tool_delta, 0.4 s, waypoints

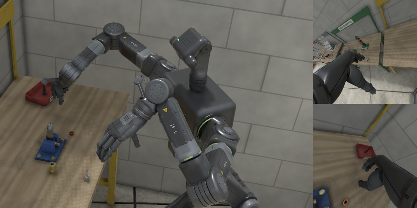R -316 1237 1711, -1 100 0, -49 -1 87, 36, tips 15 21 125, 23 72 125, 7 73 125, -10 40 66, -21 39 59. L -22 923 1053, 0 100 0, 90 0 43, 96, tips 15 12 123, 21 -106 124, 4 -106 125, -13 -107 122, -28 -104 102. Base. Camera 1381, 6 58 81, 100 -10 0

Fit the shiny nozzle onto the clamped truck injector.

R508351510501499438501t500500500i500500500m500501500r500500500l500500499 L500500500500500500500 B500500500
